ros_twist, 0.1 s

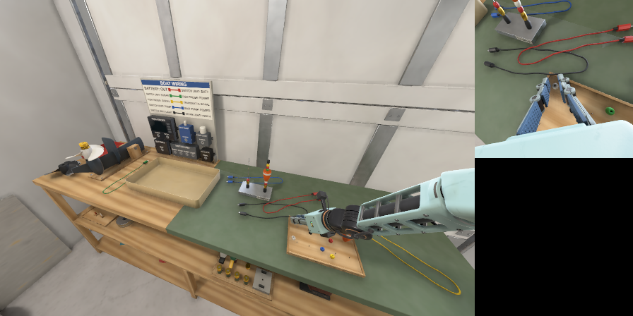R 496 243 39, 36 54 -76, 83 -55 -1, 21. Camera -8 189 616, 68 51 -53, 60 -80 0

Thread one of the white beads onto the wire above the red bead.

twist: {linear: {x: 0.000, y: 0.000, z: -0.019}, angular: {x: 0.00, y: 0.00, z: 0.00}}
gripper: {position: 0.021}
